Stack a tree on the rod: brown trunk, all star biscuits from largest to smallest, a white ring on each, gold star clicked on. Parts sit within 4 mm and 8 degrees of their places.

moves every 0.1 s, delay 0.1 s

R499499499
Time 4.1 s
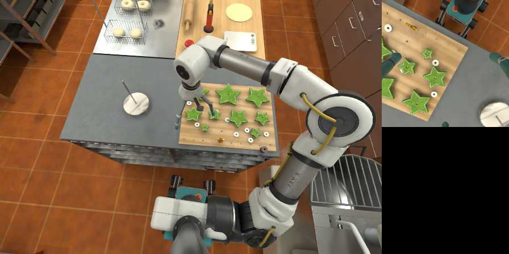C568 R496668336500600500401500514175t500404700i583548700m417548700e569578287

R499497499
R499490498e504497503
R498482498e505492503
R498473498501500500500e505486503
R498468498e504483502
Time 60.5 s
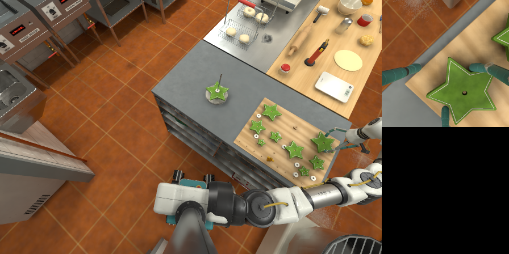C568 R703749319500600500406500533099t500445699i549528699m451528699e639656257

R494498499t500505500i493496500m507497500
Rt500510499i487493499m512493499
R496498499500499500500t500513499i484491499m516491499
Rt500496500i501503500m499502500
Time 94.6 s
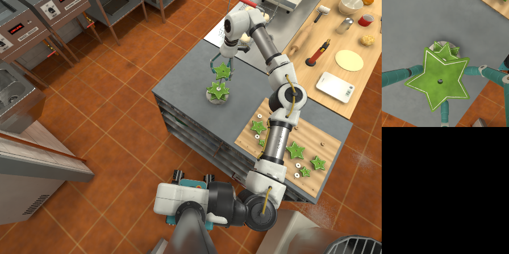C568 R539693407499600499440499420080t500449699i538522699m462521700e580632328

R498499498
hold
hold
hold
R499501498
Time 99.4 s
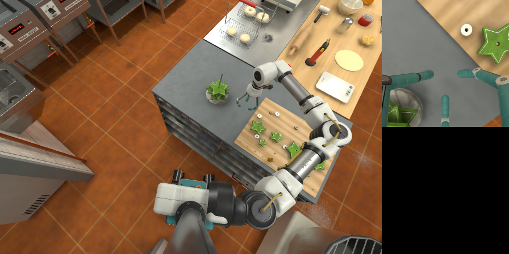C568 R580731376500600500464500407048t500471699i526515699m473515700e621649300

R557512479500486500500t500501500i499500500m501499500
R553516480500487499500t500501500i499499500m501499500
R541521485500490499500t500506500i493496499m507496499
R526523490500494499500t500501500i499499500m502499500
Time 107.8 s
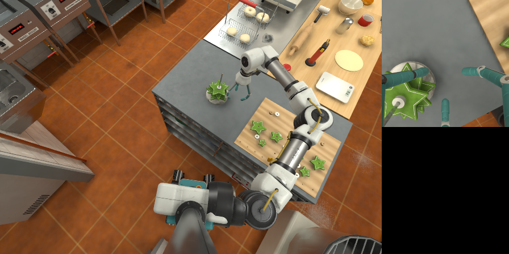C568 R567724385500600498484498401081t500453700i540523700m460523700e614647308

R549504454
R548504454499501500500
R548505453
R549505453500502500500
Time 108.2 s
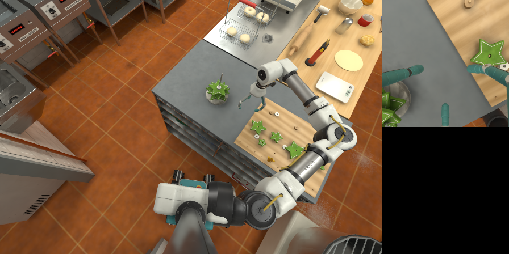C568 R582726372499600498483498402091t500448700i545526700m455526700e625648295

R549505453
R549504454
R549504454500501499500
R549504454
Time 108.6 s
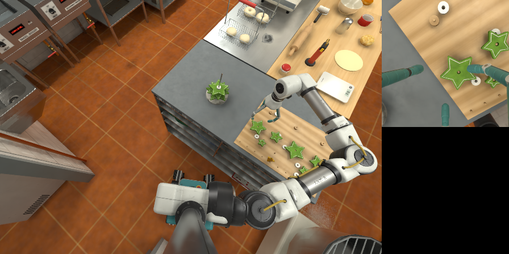C568 R600728356499600499481498402091t500448700i545526700m455526700e635650275

R549504454500502499500
R549504454
R549505454500501500500
R549505454500501500500
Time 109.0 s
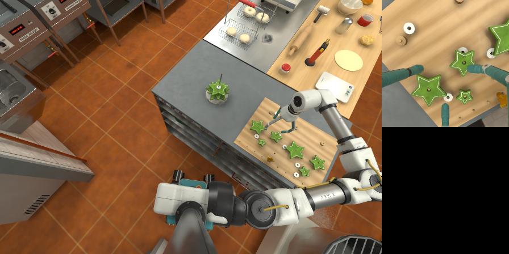C568 R619730339500600499479499402091t500448700i545526700m455526700e640651250

R549505454
R549504454500501500500
R548506454500501499500
R546509456500502499500e496503456
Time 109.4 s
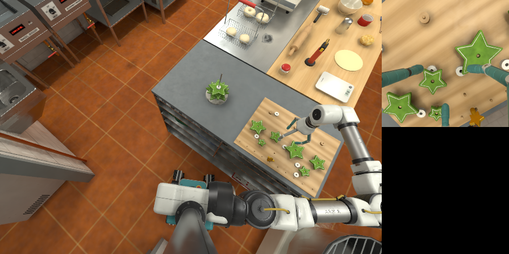C568 R634732325499600499478499402091t500448700i545526700m455526700e641651237

R536516466
R524522477
R511517488500500500500
R504509494
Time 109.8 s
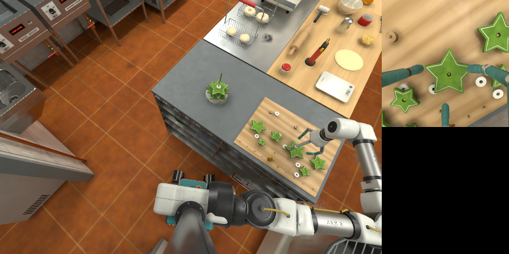C568 R649737312500600500477499403091t500448700i545526700m455526700e639651224

hold
hold
hold
hold
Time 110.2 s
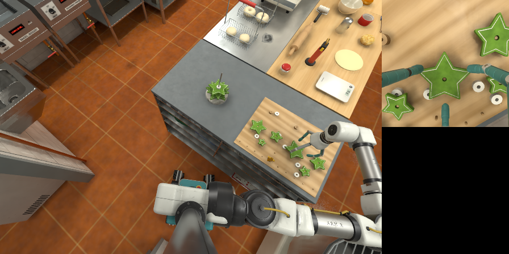C568 R649739311500600500477500403091t500448700i545526700m455526700e639651224

hold
R498498500
R498498501
hold
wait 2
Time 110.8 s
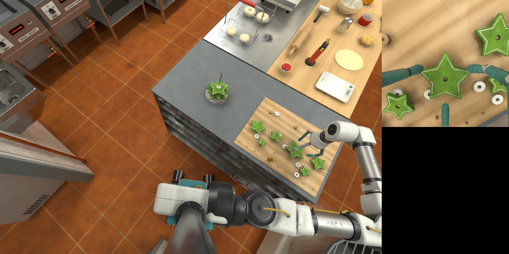C568 R649739312500600500477500403091t500448700i545526700m455526700e639651224

R499504499
R499509499
R499513498
R499513499
R499513499
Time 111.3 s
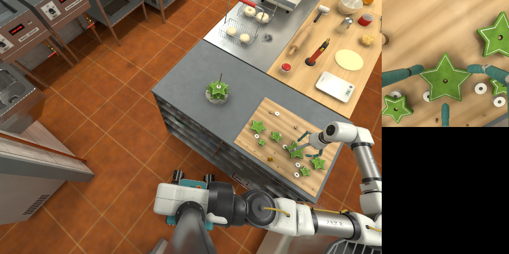C568 R649742312500600500477499403091t500448700i545526700m455526700e639651225

R499513499
R499509499
hold
R498500499501500499500
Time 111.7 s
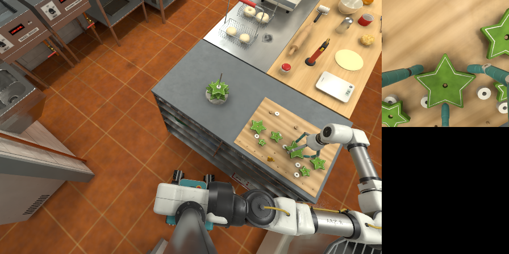C568 R649747312500600499477499403091t500448700i545526700m455526700e639652226

Rt500503500i498499500m502499500
Rt500505500i496498500m504497500
R499498499
Rt500505500i496497500m504498500
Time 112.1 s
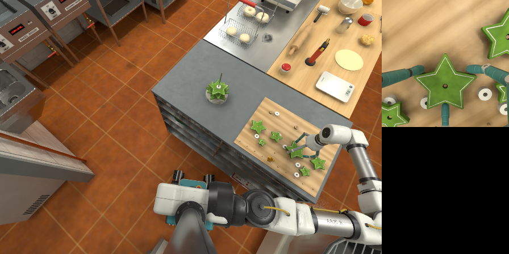C568 R649747312500600500477500403084t500452700i542525700m458524700e639651225

Rt500505500i496497500m505498500
Rt500505500i496497500m504498500
Rt500500499i495498500m500500499
Rt500504499i495498499m505496499
Rt500508498i491496498m512493498
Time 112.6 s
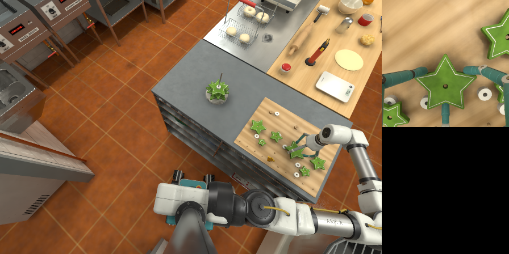C568 R649747312500600500477500403077t500456699i538521700m459524699e639651225

Rt500512498i486493497m517491498
Rt500510499
Ri488497498m516489497
Ri490501499m515489498
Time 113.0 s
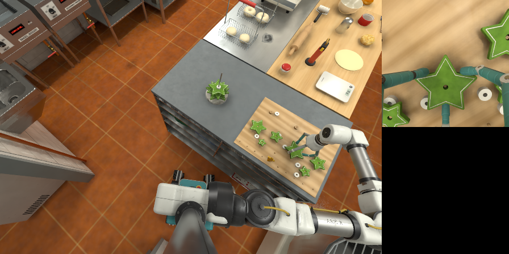C568 R649747312500600500477500403070t500460698i534516698m461524699e639651225

hold
hold
R497485500
R493473503500499500500i489502499
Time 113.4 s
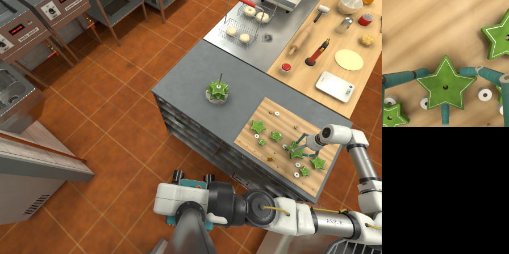C568 R649747312500600500477500403070t500460699i534517699m460523699e639651225

R480465515500496500500
R467466527500494500500
R457469538499492500500
R454470541499491500500
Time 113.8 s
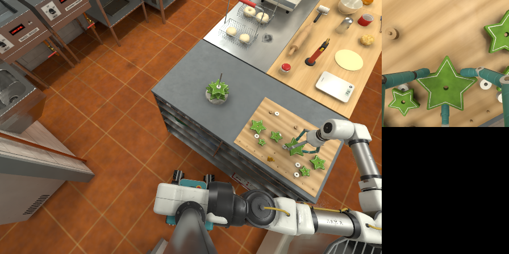C568 R642736318500600501481501402070t500461699i533519699m459523700e640651231

R453470541500490500500
R453470540500491501500
R452470540500491501500
R453470541500491500500
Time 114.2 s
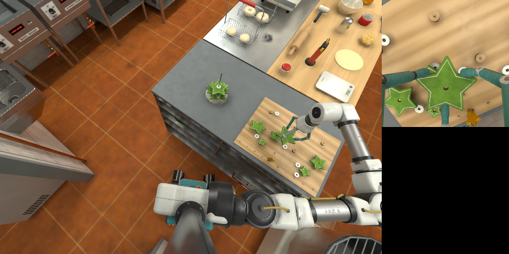C568 R627726332500600500492500400070t500461699i533519699m459523700e640651247

R453470541500491500500e494494550
R453469540500491500500e492491550
R453470540500491500500t499506499i491501499
R453470540500491500500
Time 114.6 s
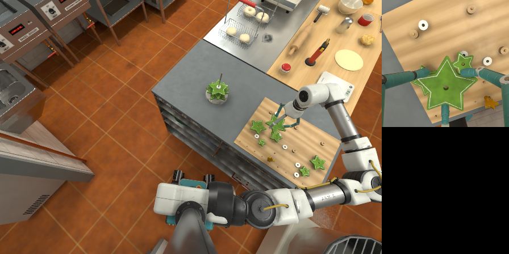C568 R613718345500600500502500400070t500461699i533519699m459523700e639650260

R453470540501491500500
R452470540501490500500
R452470539501490500500
R452470540500491500500
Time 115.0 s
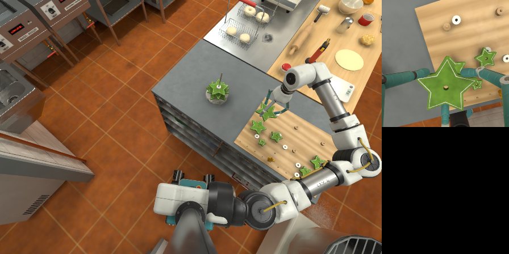C568 R595706361500600500515500401070t500461699i533519699m459523700e631645283

R453470540500491500500
R453470540501491500500
R453471540501491500500
R452473540501492500500e461483543
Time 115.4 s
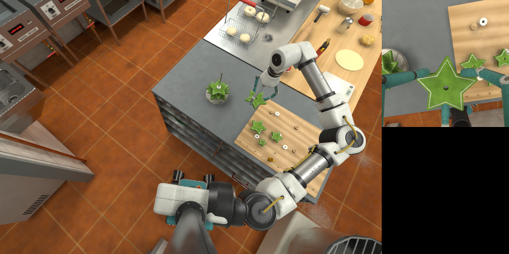C568 R579696375500600500526500403070t500461699i533519699m459523700e619641300

R451476542500493500500
R450482542500494500500
R449488543501496500500
R449494544
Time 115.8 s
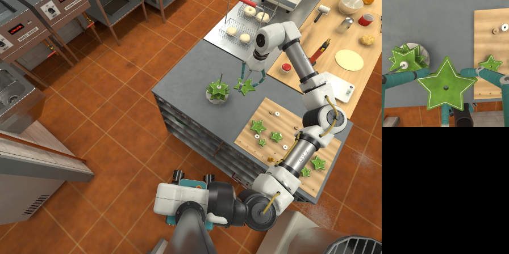C568 R565690388500600499533499406070t500461699i533519699m459523700e607636312

R449497544
R450501542t499506499i492501499
R459507534t499506499m517490496
R470512524
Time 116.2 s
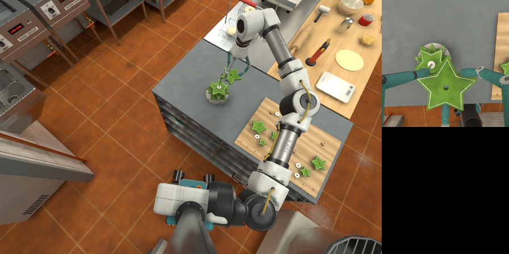C568 R546689405499600499535500406070t500461699i533519699m459524700e582634327

R484510512
R493505504
hold
hold
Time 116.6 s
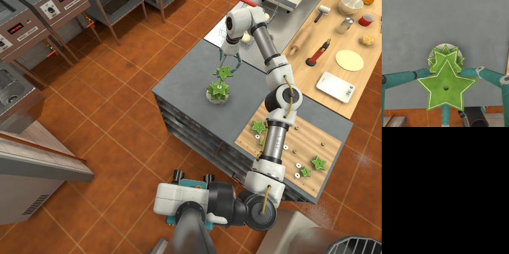C569 R541692410500600500535500406070t500461699i533519699m459524699e578635329

R499499499
hold
R499500500499500499500
R498502500499500498500
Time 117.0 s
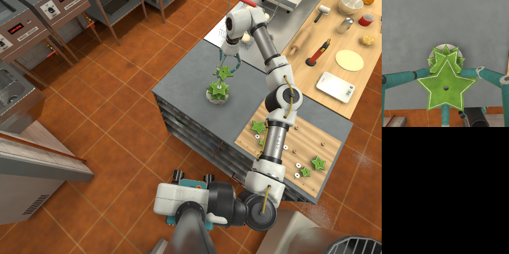C568 R541692410500600500535500406070t500461699i533519699m459524699e578635329

R498504500499500498500
R498507500499500498500
R499514499
R499523499
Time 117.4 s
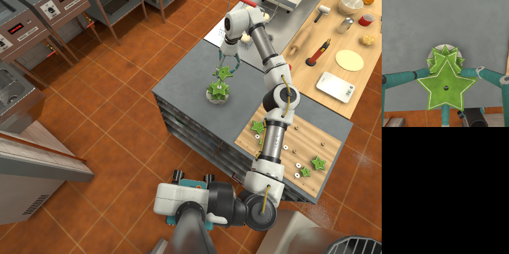C568 R541694410501600499535499406070t500461699i533519699m459524699e576636330

R499536499
R499547499
R499554499
R499557498
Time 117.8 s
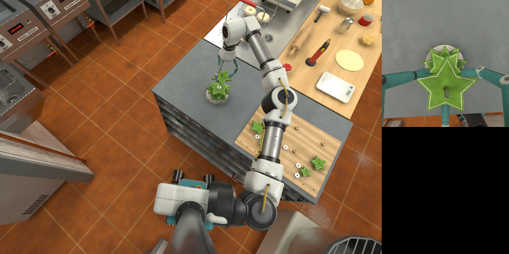C568 R541708410502600498534498406070t500461699i533519699m459524699e578644330

R499551498
R499539498
R498524499t500503500i496500500m509495499
R498511499t500499500i500500501m500500501
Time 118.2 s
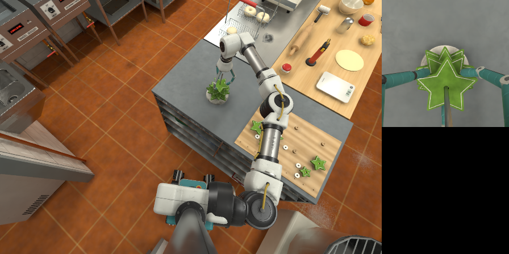C569 R541725410502600498535498406070t500461699i533520699m459524699e578652330

Ri501501500m499500500
Rt500498500m499500500
Rt500498500i502502499m499500499
Rt500497500i502502500m498501500
Rt500490500i509505500m493504500
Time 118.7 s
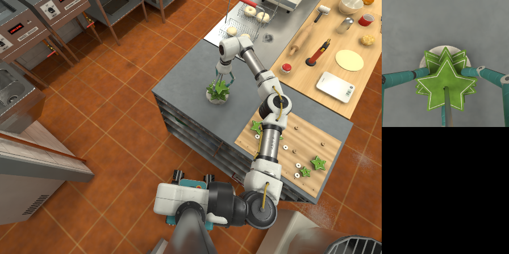C568 R541727410502600499535498406076t500458699i535521699m456526699e578652330

Rt500489501i510505501
Rm497502500
Rm501499500
Rm503498501
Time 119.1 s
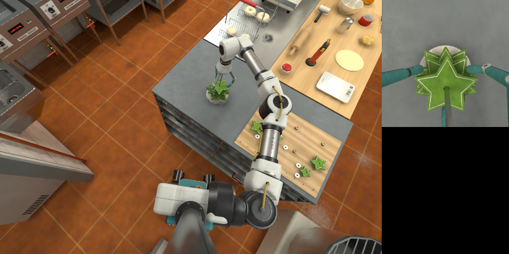C568 R541727410502600499535498406095t500447700i545526700m450529699e578652330

Rm503498501
Rm502499500
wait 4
R499499498
hold
hold
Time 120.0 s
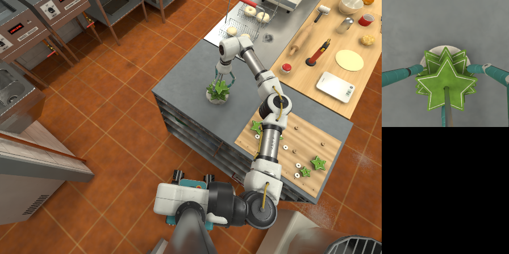C568 R541727410502600499535498406093t500447700i545526700m454527699e579652330

hold
R505488497
R514479496
R533477493
R549484488
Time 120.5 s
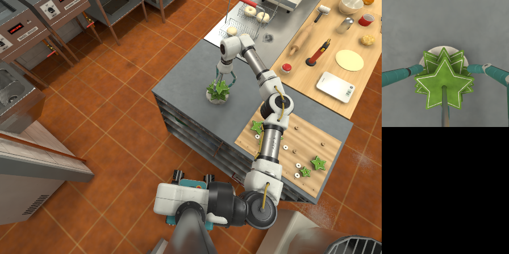C569 R545723410502600499534498406093t500447700i545526700m454527699e583650329

R558492478500502500500
R558498468500504500500t500503500i498499500m502498500
R552503457500506500500t500508500i493496500m507496500
R547505451500507500500t500512500i490494500m510494500
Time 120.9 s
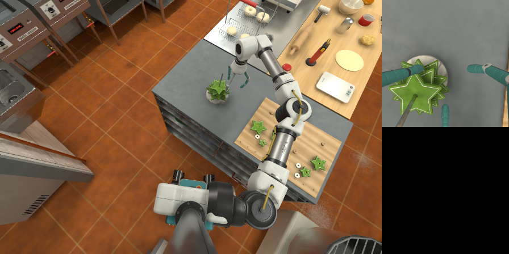C569 R561720404502600499533499406092t500448700i545526700m454526699e596649322

R543507447500508500500t500512500i490494500m511494500
R542507446499508501500t500512500i489494500m510494500
R542507446499509501500t500512500i489494500m510494500
R542507446499509501500t500512500i489494500m510494500
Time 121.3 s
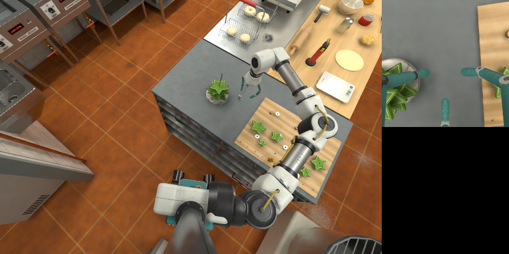C568 R577723387502600500524500403062t500464700i532519700m467519699e615651306

R542508446499509500500t500506500i495497500m504498500
R542508446499508500500t500503500i497498500m505498500
R542507447500508500500t500503499i496498499m504498499e531501442
R542507447500508500500t500508498i491494497m509495498e527498442
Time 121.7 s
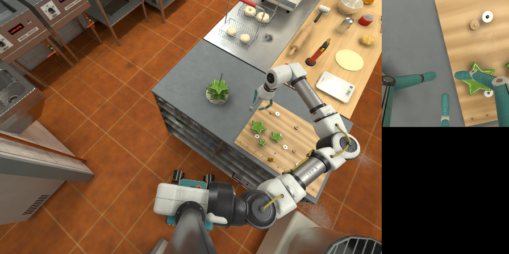C568 R592726368501600500514499401040t500475700i523513700m476514699e629653288

R542507446500509500500t500501500i499499500m500499500
R542507446499509500500t500497501i503502501m499501501
R542507447499509501500
R543508447499508501500
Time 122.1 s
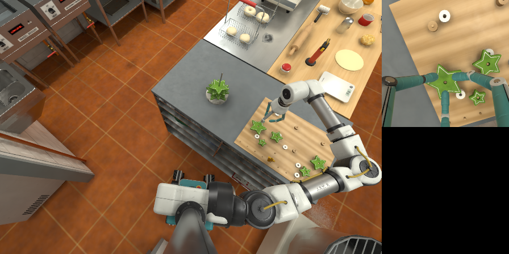C568 R609729348501600500502500400034t500476699i520512699m479512699e639652261

R543508446500508500500
R542508446500508500500
R541509447500509500500
R539512450500508500500
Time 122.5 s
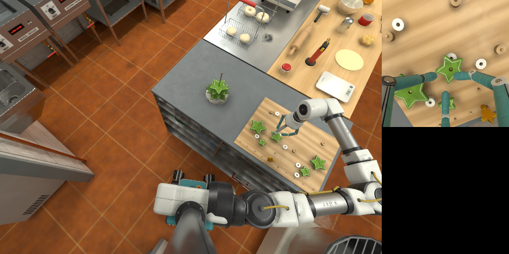C568 R624733330500600500492500400036t500476700i521512699m479513699e641652240

R531518461500506500500
R521523473500504500500
R510518486
hold
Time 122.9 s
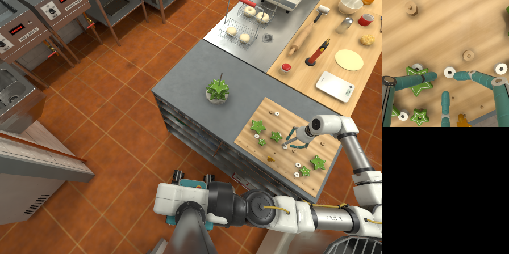C568 R634739318500600500485500401036t500476700i521512699m479513699e640651229

hold
hold
hold
R498504500
R498510500
